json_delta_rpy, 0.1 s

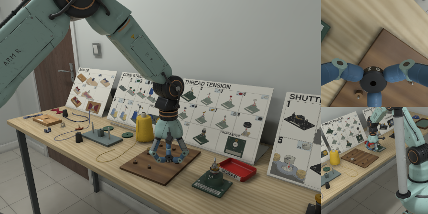R 491 -39 66, -1 1 -100, -33 95 1, 27, tips 0 -23 132, 18 10 132, -17 10 132. Camera 20 -565 459, 62 74 -28, 76 -65 -2

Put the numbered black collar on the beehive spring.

{"arm": {"position": {"x": 11.4, "y": -15.7, "z": 13.4}, "rotation": {"roll": -0.4, "pitch": 0.1, "yaw": -0.7}, "grip": 0.09}}
